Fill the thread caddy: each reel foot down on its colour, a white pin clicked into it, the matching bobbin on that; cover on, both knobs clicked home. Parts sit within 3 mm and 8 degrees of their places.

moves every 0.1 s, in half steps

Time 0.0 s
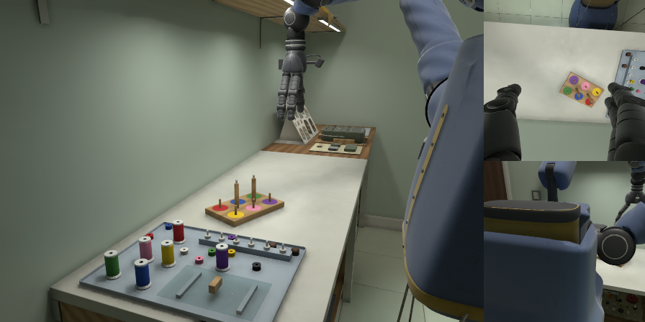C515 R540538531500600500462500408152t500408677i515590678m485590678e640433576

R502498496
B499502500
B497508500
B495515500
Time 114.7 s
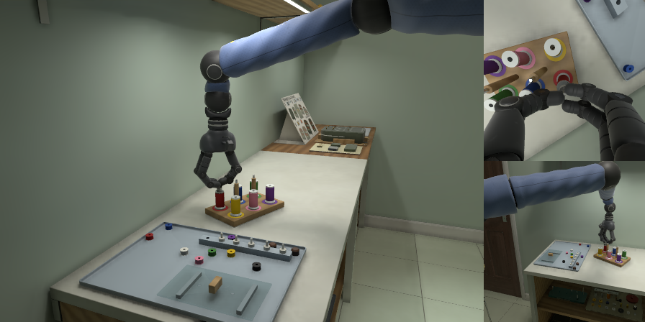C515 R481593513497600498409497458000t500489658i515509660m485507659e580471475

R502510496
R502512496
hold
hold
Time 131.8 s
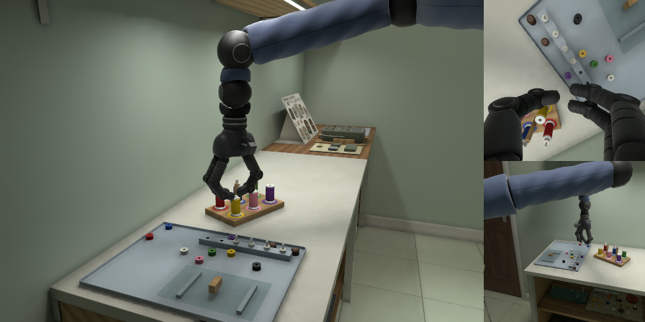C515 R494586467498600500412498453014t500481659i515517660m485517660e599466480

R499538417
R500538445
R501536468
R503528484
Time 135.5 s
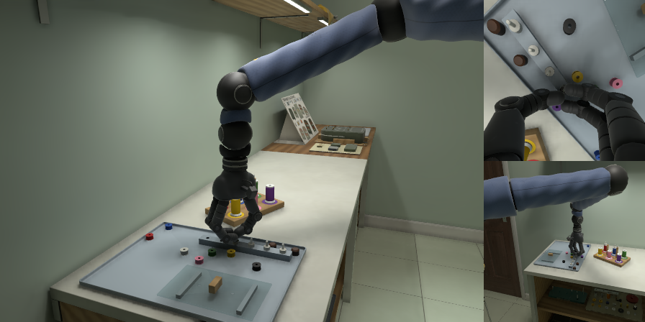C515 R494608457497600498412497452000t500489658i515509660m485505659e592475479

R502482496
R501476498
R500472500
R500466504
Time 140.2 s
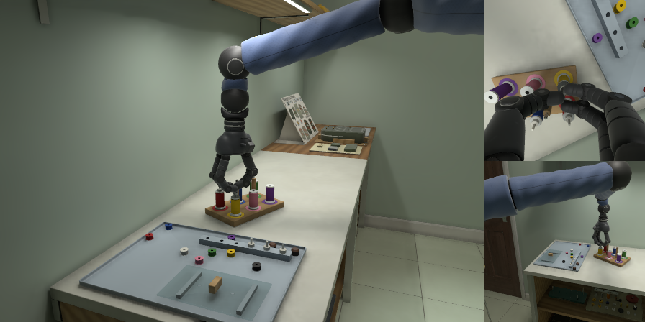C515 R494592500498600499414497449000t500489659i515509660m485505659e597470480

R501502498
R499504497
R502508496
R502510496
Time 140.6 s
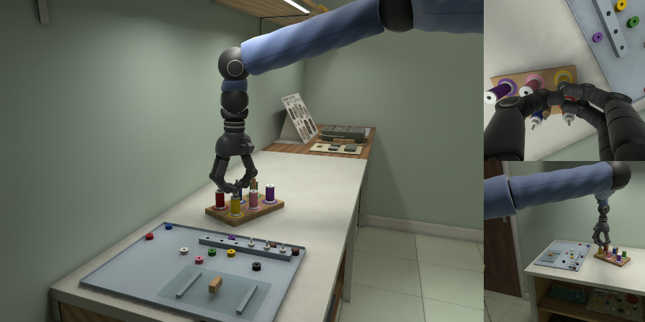C515 R494592500498600499414497449000t500489658i515508660m485505659e596469480

R501508498
R501508498
R502510496
R502512496
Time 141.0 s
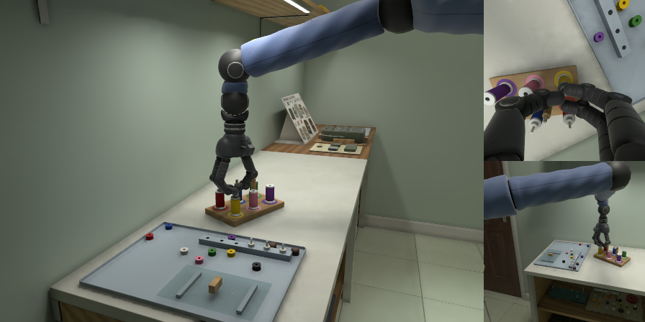C515 R494594500498600499414497449000t500490658i515508659m485505659e596470480

hold
hold
hold
R500498496
R500496496i500498500
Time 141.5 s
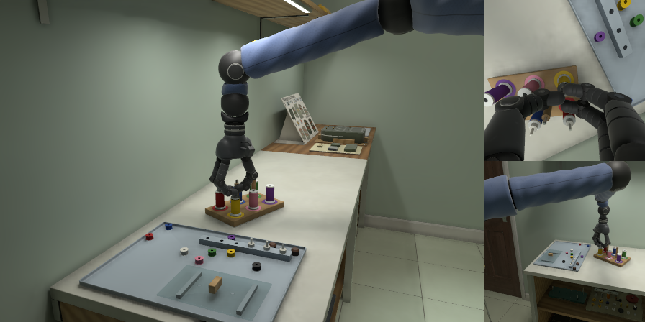C515 R494595500498600499414497449000t500489658i515508659m485504659e596470480

Rt500501500i500499500
Rt500499500i500501500m500501500
Rt500498499i500502499m500502500
Rt500496499i500504499m500504500
Rt500495500i500505500m500505500
Rt500492502i500507501m500510501
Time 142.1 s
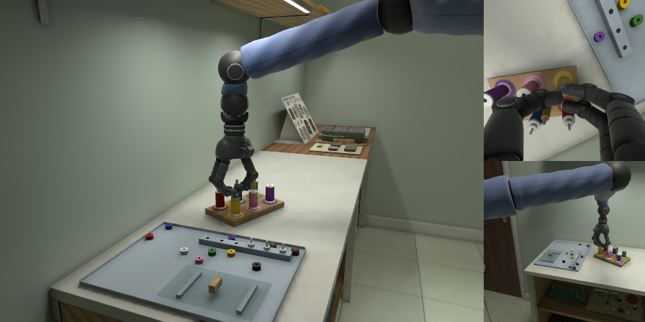C515 R494595500498600499414497449001t500486657i515511659m485508659e596470480

Rt500492502m500509501
Rt500493502i500504501
Rt500494501
hold
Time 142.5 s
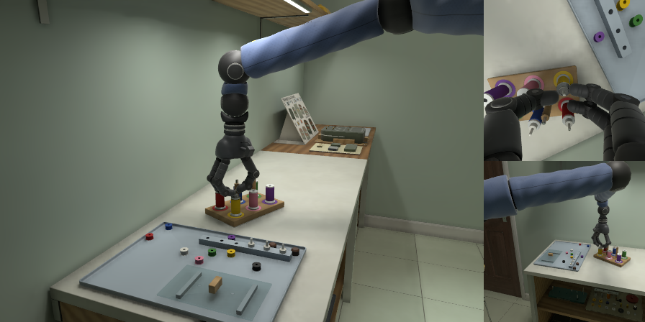C515 R494595500498600499414497449014t500479658i515516660m485516660e596470480

R501496498t500502500
Rt500504500
hold
hold
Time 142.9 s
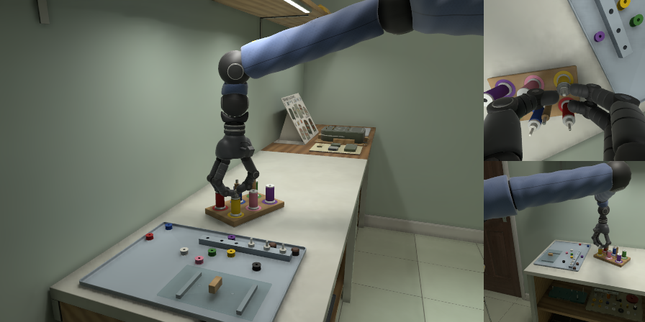C515 R494595500498600499414497449014t500480659i515517660m485517660e596470480

R501484498t500501500
R502472496
R501466492
R505468483
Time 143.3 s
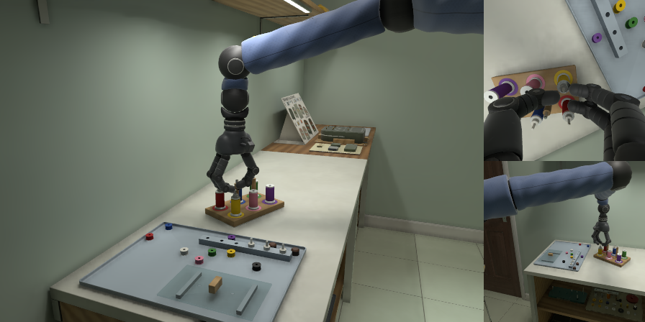C515 R494591499497600499414497449013t500481659i515517660m485517660e597469480

R509474465
R513480447e506492501
R515486426500498500500e514492502
R517492411
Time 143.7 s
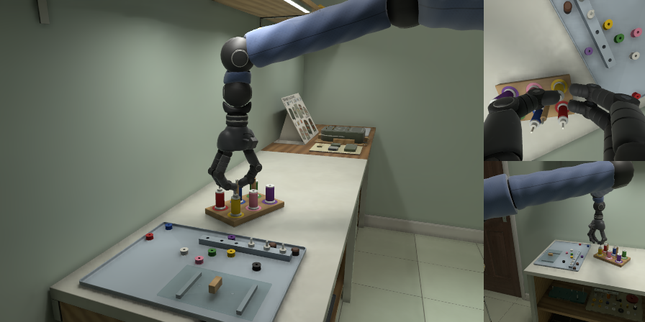C515 R495587492497600499414497449013t500481659i515517660m485517660e601466480

R522500400498498499500
R523504399498498499500
R522510396e502506501
R520514400498498499500e494506499
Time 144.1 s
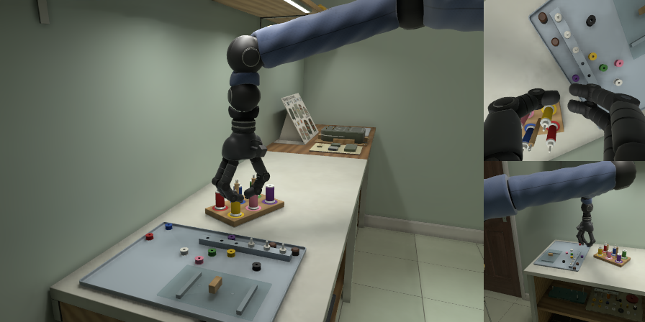C515 R500588469497600499415497448013t500481659i515517660m485517660e604467481

R516516413e496506500
R517520427
R511522450
R507524468
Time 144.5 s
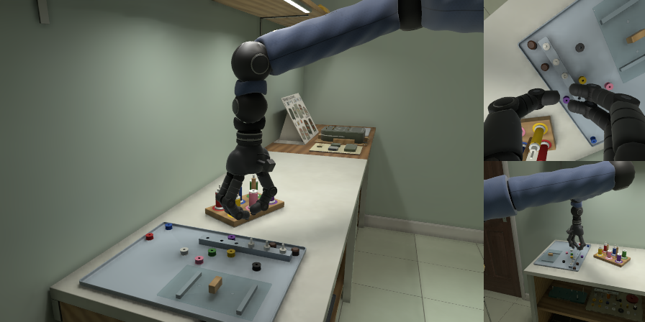C515 R503593454498600499415498447013t500481659i515517660m485517660e602469481

R504520482
R503516493500498500500
R502508496
R501504498
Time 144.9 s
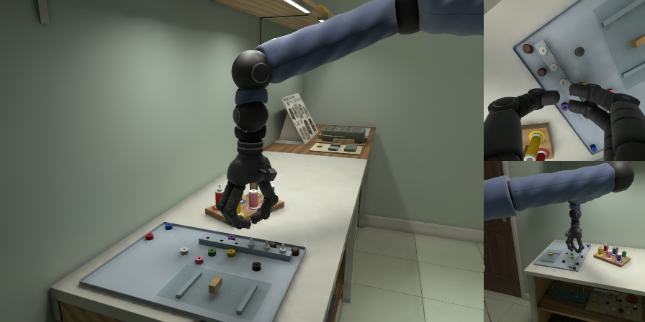C515 R503597452498600499416498446013t500481659i515517660m485517660e601471481

hold
hold
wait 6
R501508498
R501522498
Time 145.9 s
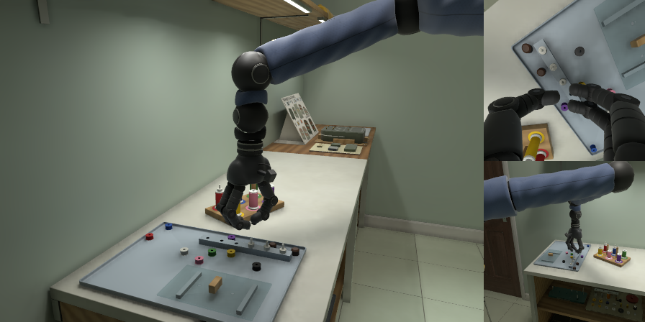C515 R503598453498600499416497446013t500481659i515517660m485517660e601471481

R501532498
R501536498e493514501
R502530496
R502522496
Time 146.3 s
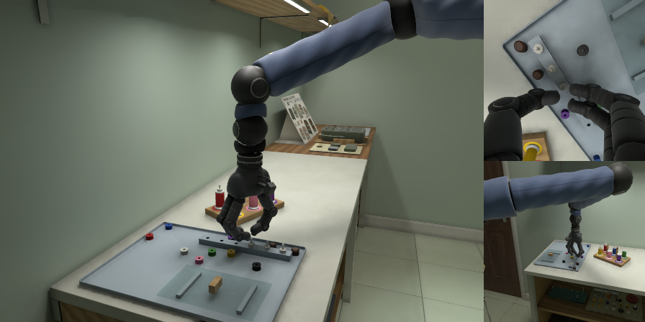C515 R503605453498600499416498446013t500481659i515517660m485517660e599474481

R502514496
R503508499
R501502498
hold
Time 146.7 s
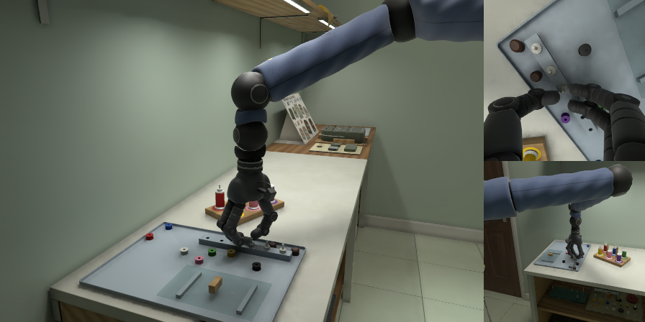C515 R503608453498600499416498446013t500481659i515517660m485517660e598475481

hold
Rt500504500i500496500m500496500
Rt500505500i500495500m500495500
Rt500505500m500495500
